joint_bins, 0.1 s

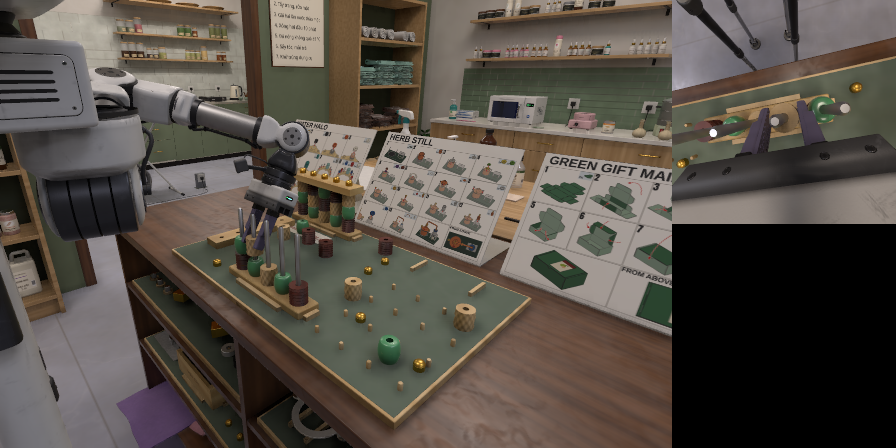R joints -75 108 96 124 56 96 134, 516 87 111, -50 -1 -87, -1 100 0, 34. Torso joints 604. Base. Camera 137 -560 431, 64 68 -36, 73 -69 1

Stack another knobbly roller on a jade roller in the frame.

129 127 130 128 130 127 127 114 128 128 128 128
